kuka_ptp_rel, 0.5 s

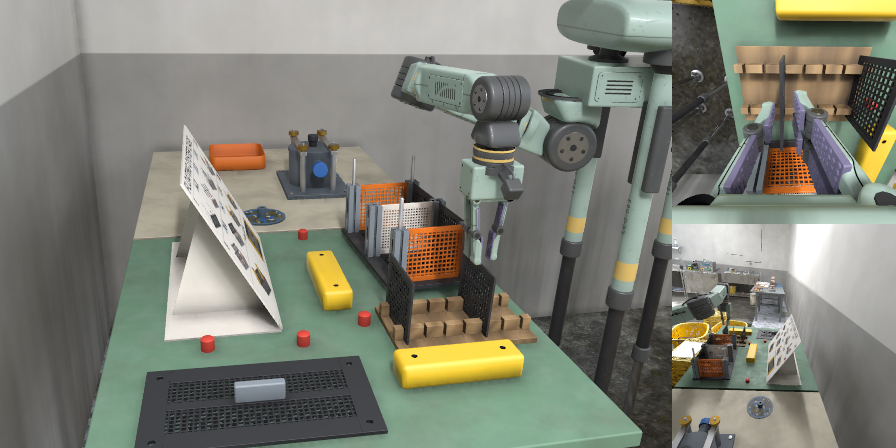R joints -3 110 -83 101 -69 93 5, 494 405 148, 0 -1 -100, 98 18 0, 20. Torso joints 597. Base. Camera 773 1360 549, -4 -93 -35, -100 3 2

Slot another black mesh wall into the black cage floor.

PTP_REL {A1 0.41, A2 -2.35, A3 -2.80, A4 2.69, A5 -3.13, A6 -3.28, A7 1.16}
